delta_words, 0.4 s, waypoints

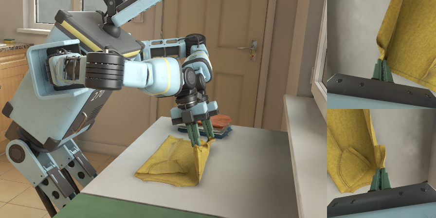R 128 413 1261, 28 96 -7, 93 -29 -23, 3. L 210 470 1541, 36 93 -10, -90 37 23, 3. Base. Camera 524, 1 24 97, 100 -6 0

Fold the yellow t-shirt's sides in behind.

R left 37 down 17 away 10 tipnear 3 ccw 4 tipright 4 open 2 L left 13 down 6 away 4 tipaway 4 cw 12 tipright 7 open 2 B500500500
